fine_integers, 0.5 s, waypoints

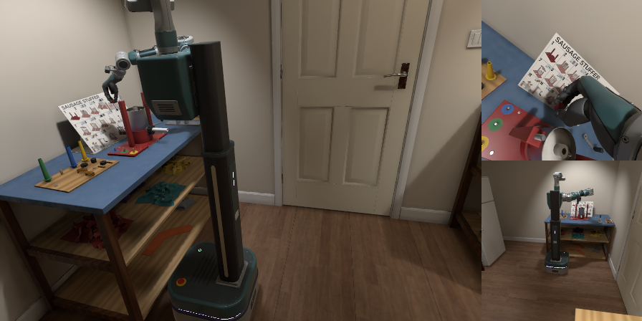R 601 -291 1028, 0 0 -100, 100 1 0, 4, tips 15 36 124, 24 55 126, 5 54 125, -10 43 56, -22 42 51. Base. Camera -514 967 1349, 29 -86 -43, -96 -29 -7
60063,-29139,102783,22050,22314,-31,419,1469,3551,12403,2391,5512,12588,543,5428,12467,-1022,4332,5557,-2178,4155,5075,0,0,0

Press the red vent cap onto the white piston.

54866,-38711,100438,22215,22240,-26,0,1868,5551,11602,2044,4183,12076,583,4762,12191,-1037,4365,5531,-2134,4153,5077,3,-10,0
